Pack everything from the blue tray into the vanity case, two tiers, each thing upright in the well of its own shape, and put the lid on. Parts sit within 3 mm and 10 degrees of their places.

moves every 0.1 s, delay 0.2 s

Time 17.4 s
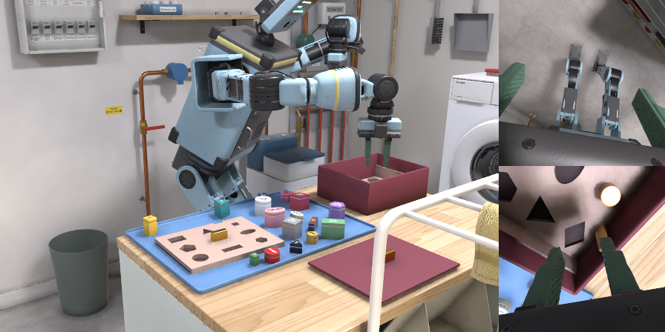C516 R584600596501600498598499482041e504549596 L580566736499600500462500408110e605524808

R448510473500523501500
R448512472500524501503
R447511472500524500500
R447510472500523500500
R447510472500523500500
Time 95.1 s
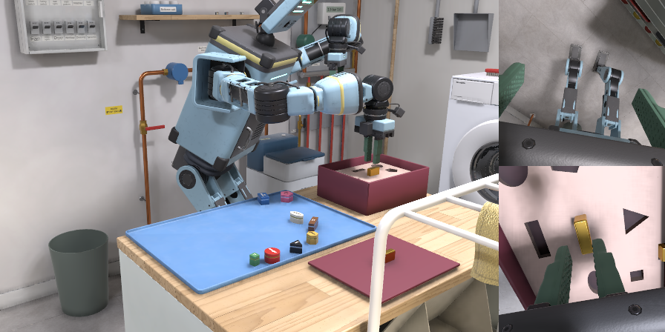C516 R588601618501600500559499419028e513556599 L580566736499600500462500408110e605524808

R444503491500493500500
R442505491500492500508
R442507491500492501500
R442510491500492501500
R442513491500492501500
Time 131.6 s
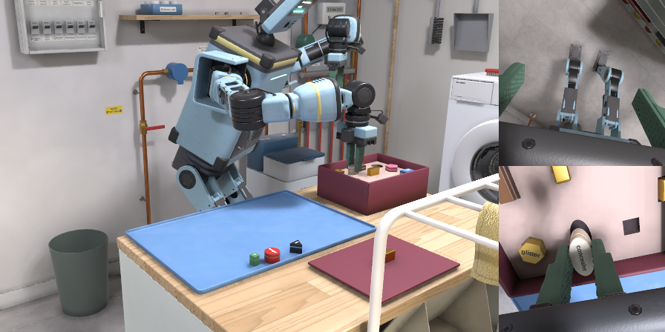C516 R576607606501600500557499418021e499561595 L580566736499600500461500408110e605524808

hold
R500501500
R500503500
R500505501
R500505501500499501500
R500505501
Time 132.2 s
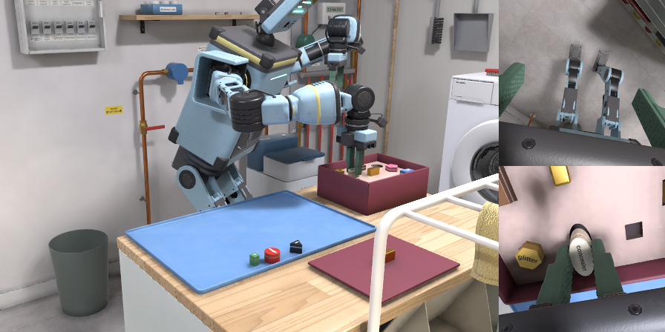C516 R576608606501600500557499418021e499561595 L580566736499600500462500408110e605524808

R500505500500500500500
R500506500
R500505500
R500505500
R500504500
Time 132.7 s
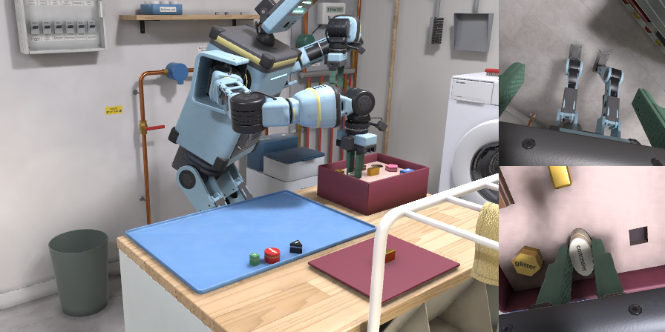C516 R576611607500600500558499418021e500562595 L580566736499600500462500408110e605524808

hold
hold
R500501500500500500510
R500501500500500500507
R500501500
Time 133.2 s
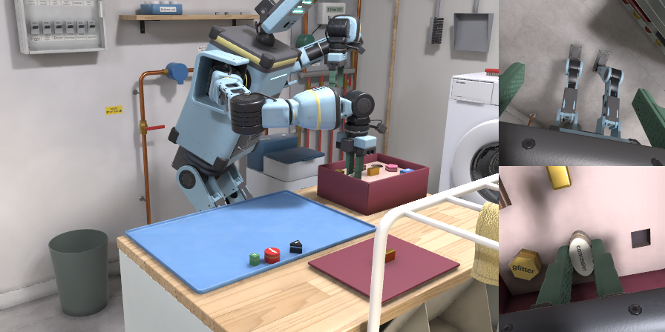C516 R576612607500600499558499418024e500563595 L580566736499600500462500408110e605524808

hold
R499495500
R498485499
R494477496
R486475493
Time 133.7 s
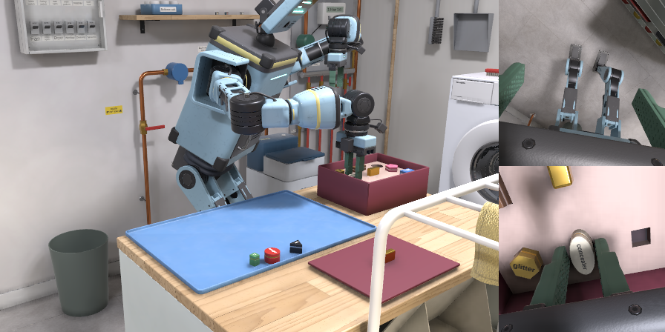C516 R576610607501600499558499418028e499562595 L580566736499600500462500408110e605524808

R480479490
R477485488
R480492490
R490497495
hold
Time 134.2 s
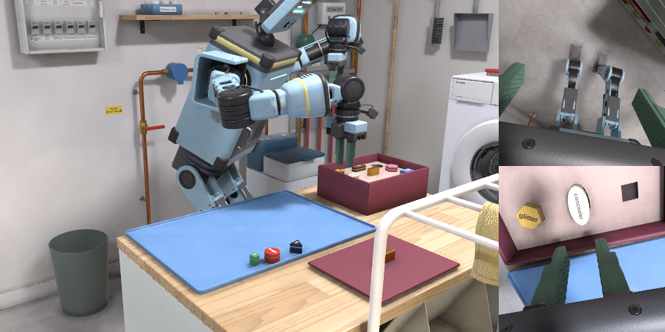C516 R566600602501600499558499418028e490558593 L580566736499600500461500408110e605524808

hold
hold
hold
B503496505
B508490513
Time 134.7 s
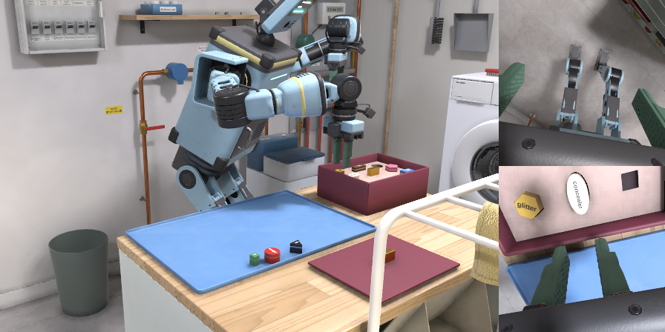C516 R565600601501600500558499418028e489558593 L580566736499600500462500408110e605524808

B514483523
B520476532
B524471538
B526469541
B526469541
